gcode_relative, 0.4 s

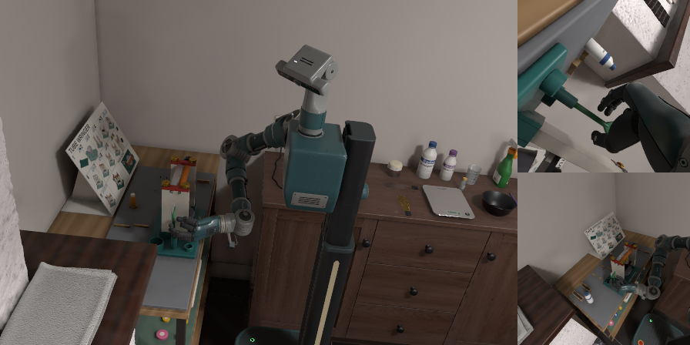R 435 4 132, 95 -30 5, 31 95 -3, 35, tips 15 22 124, 24 72 126, 6 72 126, -10 41 63, -22 40 57. Base. Camera 206 1353 1194, -1 -85 -52, -99 -5 10

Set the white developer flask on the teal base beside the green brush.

G91 G1 X-14.8 Y5.0 Z-0.5 A0.0 B0.0 C0.0 S35.0
M100 (ring) 0.1 0.3 2.9
M100 (little) -0.6 0.1 1.8
